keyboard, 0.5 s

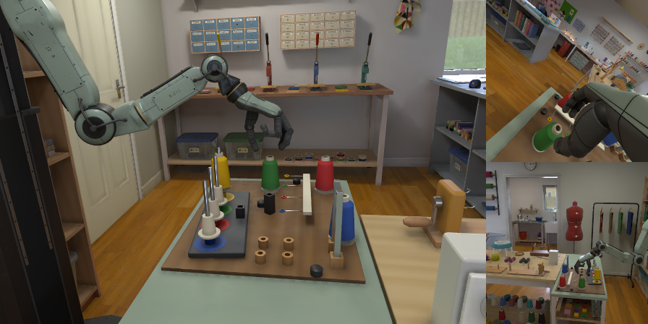R 63 272 977, 8 100 -1, 100 -8 -5, 55, tips 19 19 149, 31 93 150, 8 93 150, -13 49 80. Camera 1282, -1 31 95, 100 4 0

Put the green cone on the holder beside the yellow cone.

> d2 f6 w2
